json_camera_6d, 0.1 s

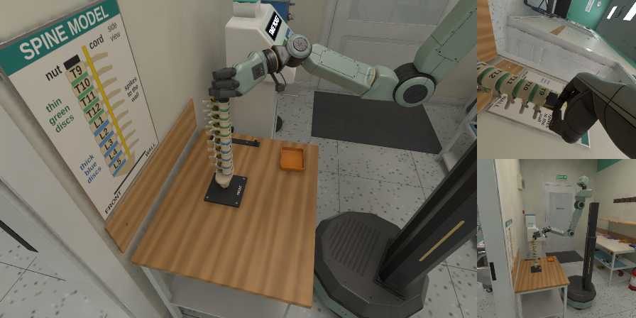R -80 -200 735, -94 5 34, -24 61 -75, 0, tips 22 45 128, 25 65 129, 8 54 76, -14 51 68. Base. Camera 825, -1 -71 -71
{"arm": {"position": [-0.080, -0.200, 0.735], "rotation": [0.245, 0.789, 0.563, -0.237, 0.612, -0.755], "gripper": 0.000, "thumb": [0.022, 0.045, 0.128], "index": [0.025, 0.065, 0.129], "middle": [0.008, 0.054, 0.076], "ring": [-0.014, 0.051, 0.068]}, "base": [0.000, 0.000, 0.000]}

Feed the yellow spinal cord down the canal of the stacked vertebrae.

{"arm": {"position": [-0.081, -0.199, 0.735], "rotation": [0.269, 0.791, 0.549, -0.239, 0.607, -0.758], "gripper": 0.001, "thumb": [0.029, 0.065, 0.116], "index": [0.029, 0.047, 0.119], "middle": [0.008, 0.054, 0.076], "ring": [-0.014, 0.051, 0.068]}, "base": [0.000, 0.000, 0.000]}
